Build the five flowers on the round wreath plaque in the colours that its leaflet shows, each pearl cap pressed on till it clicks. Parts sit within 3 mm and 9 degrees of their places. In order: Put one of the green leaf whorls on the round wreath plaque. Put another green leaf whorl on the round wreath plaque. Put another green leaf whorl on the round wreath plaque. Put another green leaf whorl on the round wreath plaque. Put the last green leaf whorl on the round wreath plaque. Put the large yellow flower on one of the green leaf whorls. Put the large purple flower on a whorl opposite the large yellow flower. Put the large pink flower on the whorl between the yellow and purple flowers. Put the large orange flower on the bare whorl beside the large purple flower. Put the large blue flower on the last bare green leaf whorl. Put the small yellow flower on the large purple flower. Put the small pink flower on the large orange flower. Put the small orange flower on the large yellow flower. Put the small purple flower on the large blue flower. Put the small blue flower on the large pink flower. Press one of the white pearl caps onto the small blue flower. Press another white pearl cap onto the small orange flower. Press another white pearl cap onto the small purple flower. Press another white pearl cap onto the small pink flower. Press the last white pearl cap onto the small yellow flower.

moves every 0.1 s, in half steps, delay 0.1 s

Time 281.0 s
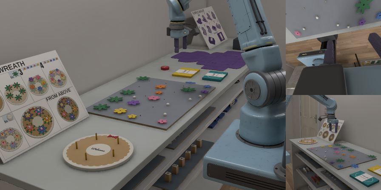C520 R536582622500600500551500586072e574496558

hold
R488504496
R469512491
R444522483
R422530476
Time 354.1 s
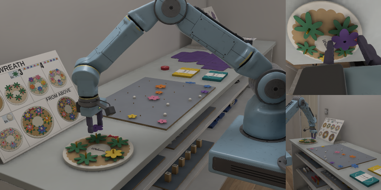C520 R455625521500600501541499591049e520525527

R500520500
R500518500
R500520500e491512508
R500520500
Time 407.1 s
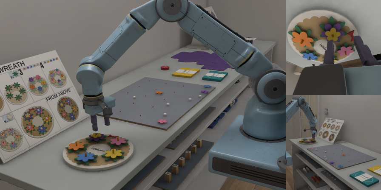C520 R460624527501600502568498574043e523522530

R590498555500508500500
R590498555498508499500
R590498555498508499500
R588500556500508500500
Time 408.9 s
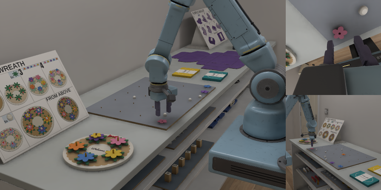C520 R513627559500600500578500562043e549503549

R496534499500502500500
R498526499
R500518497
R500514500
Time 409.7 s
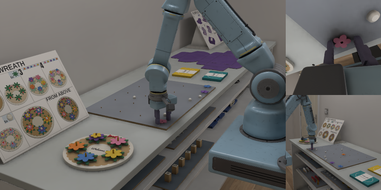C520 R513635559500600500579500561043e542508550

R500500500
R500500500500500500460
R500500500500500500460
R500500500500500500460
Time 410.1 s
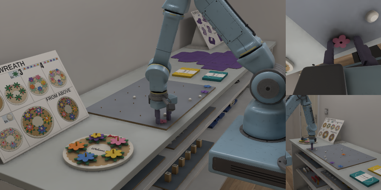C520 R513635559500600500579500561040e542508551

hold
hold
hold
hold
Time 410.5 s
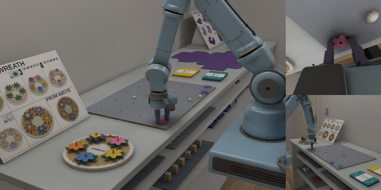C520 R513635559500600500579500561034e542508551

hold
R500484500
R497468497e525478495
R484448487e533472485
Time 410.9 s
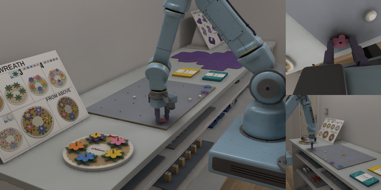C520 R513633559500600500579500561034e543507550

R465440477500498500500e529472474
R443452459501496498500e506486467
R425474447500494500500
R415492439500494500500
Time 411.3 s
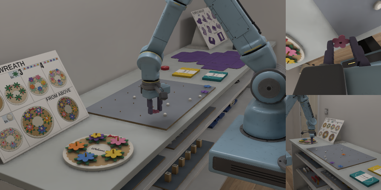C520 R504622552500600500578500563034e548502545

R417498440500494500500
R417500440500494500500
R415500439500494500500
R415500439500494500500
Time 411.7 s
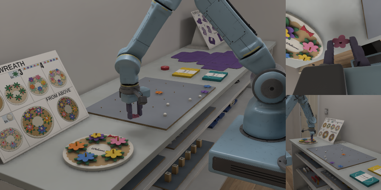C520 R486621539501600500575499566034e539507538

R414502441500492500500
R414502441500492500500
R415500439499494502500
R415500439499494502500
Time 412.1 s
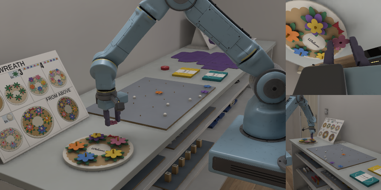C520 R467622526501600501571499570034e529516531

R416500442500494500500
R417502440500494500500
R422500444
R437500457500498503500
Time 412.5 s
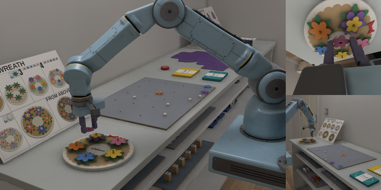C520 R449622514501600501568499573034e519527524

R457502470502498501500
R480500484500498500500
R494500495
hold
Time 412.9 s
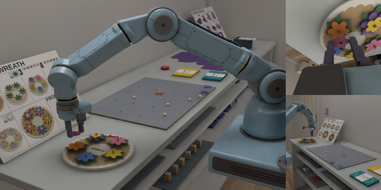C520 R441621508501600501567499574034e513536519

hold
R500514500
R500528500
R500532500
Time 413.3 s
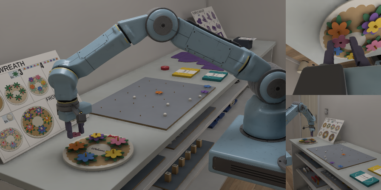C520 R441624508501600501567499574034e513536519

R500522500
R500518500
R500518500
R500518500
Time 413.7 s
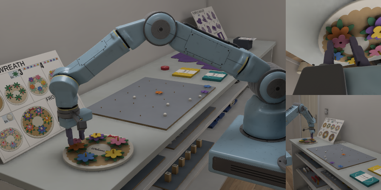C520 R441629508501600501567499574034e512539519

R500516500
hold
R500502500
hold
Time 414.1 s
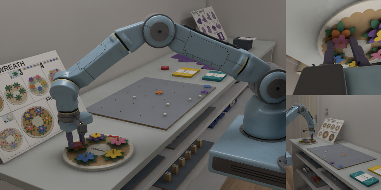C520 R441631508501600501567499574034e511541519

hold
R498500499500500500510
R497500497500500500509
hold
hold
